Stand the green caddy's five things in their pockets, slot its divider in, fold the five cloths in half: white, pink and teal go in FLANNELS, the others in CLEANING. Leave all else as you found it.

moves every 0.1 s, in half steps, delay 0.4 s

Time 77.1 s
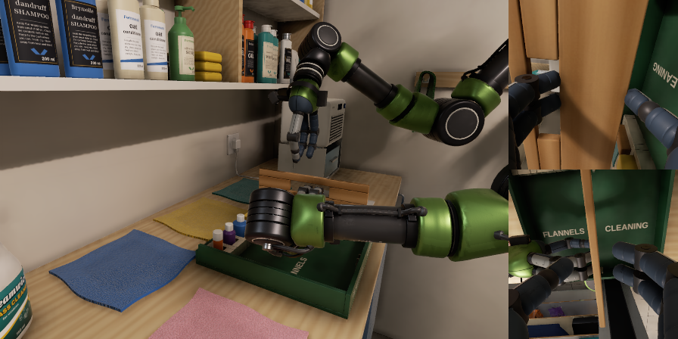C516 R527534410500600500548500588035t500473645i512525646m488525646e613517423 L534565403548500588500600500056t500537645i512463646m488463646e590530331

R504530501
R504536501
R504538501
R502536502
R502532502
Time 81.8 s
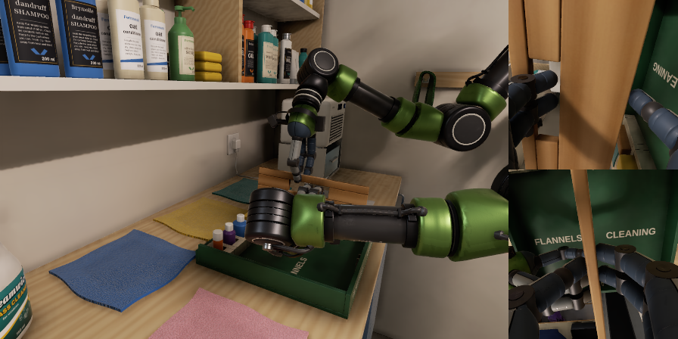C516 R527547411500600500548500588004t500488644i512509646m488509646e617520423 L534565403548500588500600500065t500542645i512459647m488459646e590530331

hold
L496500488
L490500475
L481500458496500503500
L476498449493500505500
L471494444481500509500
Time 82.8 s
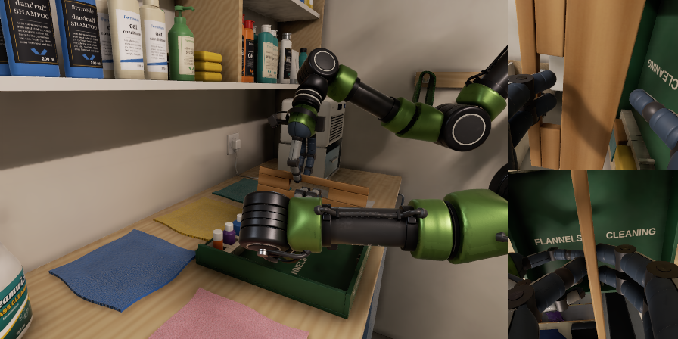C516 R527547411500600500548500588004t500488644i512509646m488509646e617520423 L531565396547503588499600498066t500542645i512459647m488459646e588530329

L473488448463500520500
L471490446463500520500
L471492446463500520500
L471492446463500520500
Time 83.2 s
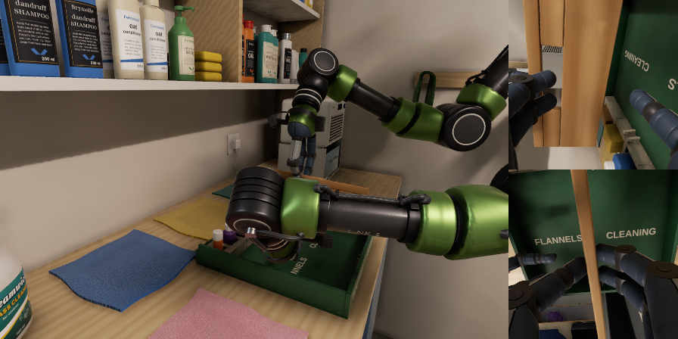C516 R527547411500600500548500588004t500488644i512509646m488509646e617520423 L525564387546524586489597479066t500542645i512459647m488459646e587529328

L473494448464500518500
Rt500520490 L474494452466502518500
L477494457470502517500
L482494466476500514500
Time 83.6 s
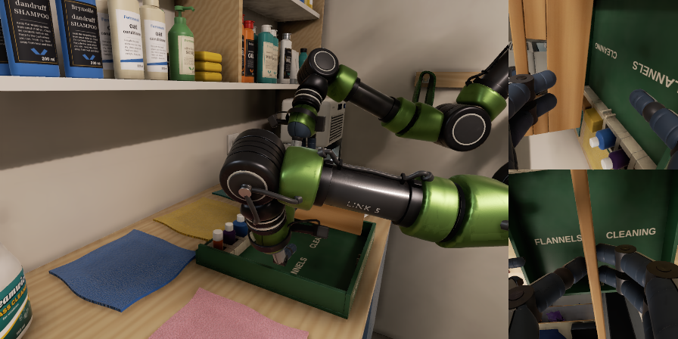C516 R527547411500600500548500588004t500488644i512509646m488509646e617520423 L519563376541550577477587456066t500542645i512459647m488459646e586529327

L488496474482500511500
L494498485487500506500
hold
hold
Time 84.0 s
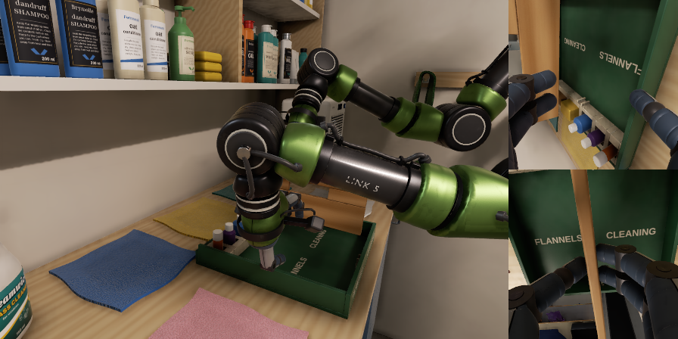C516 R527547411500600500548500588004t500488644i512509646m488509646e617520423 L515563369536565567469576443066t500542645i512459647m488459646e585528328

L502498502500500500500
hold
hold
R504500501502500498500
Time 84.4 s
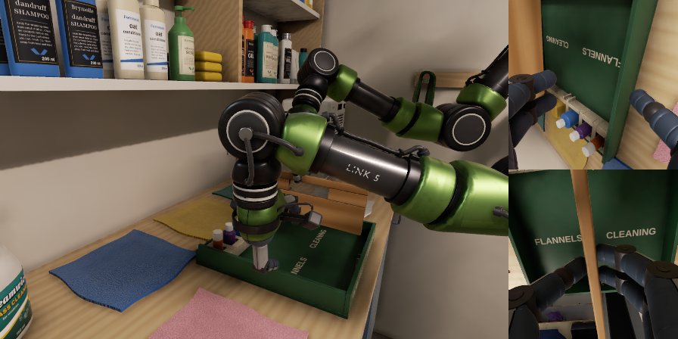C516 R527547411500600500548500588004t500488644i512509646m488509646e617520423 L513563366534571562466571438066t500542645i512459647m488459646e584528328

R504504501
R502510502503502495500i500482491m500481490
R502514500503502493500
R502516500505502493500
R502518500505502493500
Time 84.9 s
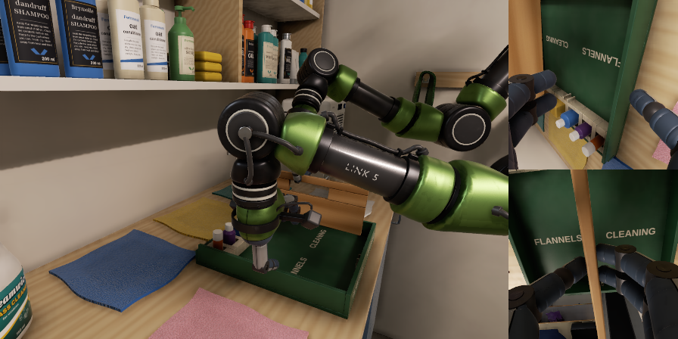C516 R527548411501600501548499588004t500488644i512509646m488509646e617520423 L513563366534570562467571438066t500542645i512459647m488459646e584528328

R502522502505502493500
R504524501
R504524501501502496500
R504524501
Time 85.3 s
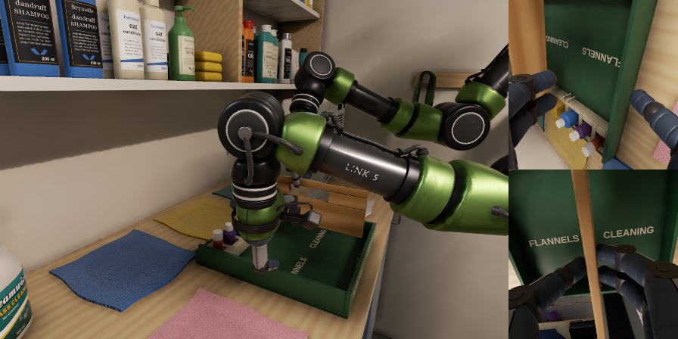C516 R527551411505600503549495587004t500488644i512509646m488509646e616519422 L513563366534570562467571438066t500542645i512459647m488459646e584528328

R502518502
R502514502
hold
R504502501
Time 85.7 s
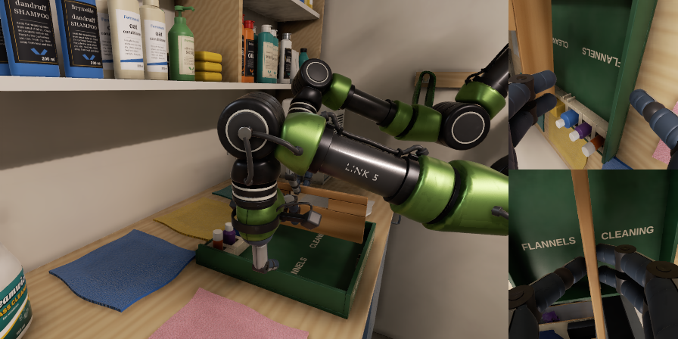C516 R527555411508600505550492586004t500488644i512509646m488509646e616519422 L513563366534570562467571438066t500542645i512459647m488459646e584528328

hold
hold
hold
R502498500
